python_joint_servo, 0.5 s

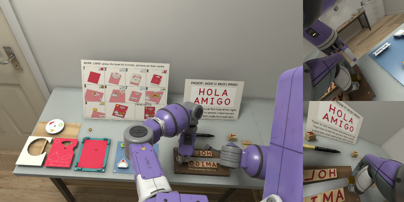R joints 76 28 -83 116 23 -112 115, 434 -81 42, 0 0 -100, 79 -62 0, 15, tips 14 25 124, 16 65 124, 7 45 63, -10 43 55. L joints 92 23 -88 73 100 -105 -133, 434 112 42, 1 0 -100, 100 -8 1, 14, tips 15 -28 124, 15 -69 126, 7 -45 63, -10 -43 55. Torso joints 458. Base. Camera -18 260 894, 67 -1 -74, 4 -100 5
right.servo_j([1.325, 0.487, -1.444, 2.017, 0.398, -1.954, 2.000])
right.gripper.move(0.015)
right.move_thumb(0.014, 0.025, 0.124)
right.move_index(0.016, 0.065, 0.124)
right.move_middle(0.007, 0.045, 0.063)
right.move_ring(-0.010, 0.043, 0.055)
left.servo_j([1.611, 0.404, -1.529, 1.266, 1.745, -1.826, -2.322])
left.gripper.move(0.014)
left.move_thumb(0.015, -0.028, 0.124)
left.move_index(0.015, -0.069, 0.126)
left.move_middle(0.007, -0.045, 0.063)
left.move_ring(-0.010, -0.043, 0.055)
torso.move(0.458)
base.move(0.000, 0.000, 0.000)

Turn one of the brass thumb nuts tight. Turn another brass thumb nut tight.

right.servo_j([1.508, 0.831, -1.587, 2.195, 0.501, -1.199, 1.236])
right.gripper.move(0.029)
right.move_thumb(0.015, 0.015, 0.124)
right.move_index(0.015, 0.077, 0.126)
right.move_middle(0.007, 0.043, 0.069)
right.move_ring(-0.010, 0.041, 0.060)
left.servo_j([1.531, 0.711, -1.382, 1.529, 1.892, -1.364, -1.490])
left.gripper.move(0.028)
left.move_thumb(0.015, -0.016, 0.125)
left.move_index(0.015, -0.078, 0.125)
left.move_middle(0.007, -0.044, 0.069)
left.move_ring(-0.010, -0.041, 0.060)
